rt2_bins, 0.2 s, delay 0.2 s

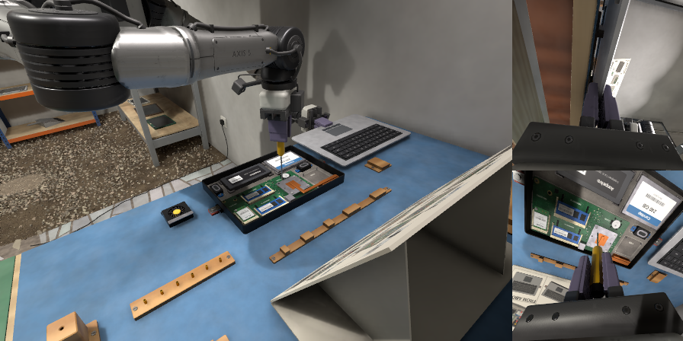R 551 -138 151, 0 0 -100, 11 99 0, 16. L 639 231 13, 75 -66 0, 0 0 100, 5. Base. Camera 659 -672 406, -26 80 -54, 96 26 -7

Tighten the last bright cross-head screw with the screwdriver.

0 127 128 128 128 128 138 255 128 128 128 128 128 128 255 128 128 128
